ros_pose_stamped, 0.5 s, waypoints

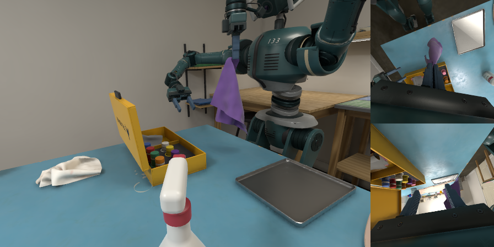R 438 -124 153, 0 82 -58, -100 0 0, 60. L 342 101 361, 0 0 -100, 49 87 0, 2. Base. Camera 792 669 338, -38 -88 -29, -91 41 -6
right_pose: {position: {x: 0.4380, y: -0.1237, z: 0.1525}, orientation: {x: -0.628, y: 0.627, z: 0.325, w: 0.327}}
right_gripper: {position: 0.0604}
left_pose: {position: {x: 0.3416, y: 0.1014, z: 0.3612}, orientation: {x: -0.253, y: -0.968, z: -0.001, w: 0.001}}
left_gripper: {position: 0.0020}
base: {forward: 0.0000, left: 0.0000, turn_left: 0.000}

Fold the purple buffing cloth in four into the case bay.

right_pose: {position: {x: 0.4371, y: -0.0856, z: 0.1826}, orientation: {x: -0.651, y: 0.564, z: 0.378, w: 0.339}}
right_gripper: {position: 0.0254}
left_pose: {position: {x: 0.3417, y: 0.1013, z: 0.3613}, orientation: {x: -0.253, y: -0.968, z: -0.001, w: 0.001}}
left_gripper: {position: 0.0046}
